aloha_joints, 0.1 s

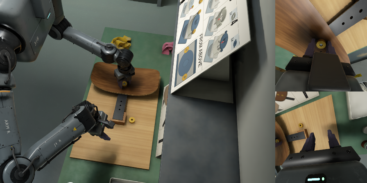R joints 30 56 -71 124 -44 -56 -54, 355 -186 187, 40 11 -91, -6 -99 -14, 44. L joints -8 3 -17 98 8 -89 -41, 366 161 84, 0 1 -100, -77 -64 -1, 40. Torso joints 689. Base. Camera 516 -752 1349, -5 57 -82, 99 15 5
[-0.145, 0.057, -0.303, 1.704, 0.142, -1.555, -0.707, 0.43, 0.521, 0.983, -1.244, 2.165, -0.763, -0.976, -0.944, 0.46, 0.689, 0.000, 0.000, 0.000]

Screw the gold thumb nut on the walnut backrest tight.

[-0.132, 0.051, -0.343, 1.690, 0.370, -1.561, -0.390, 0.43, 0.521, 0.984, -1.244, 2.165, -0.763, -0.976, -0.944, 0.46, 0.689, 0.000, 0.000, 0.000]
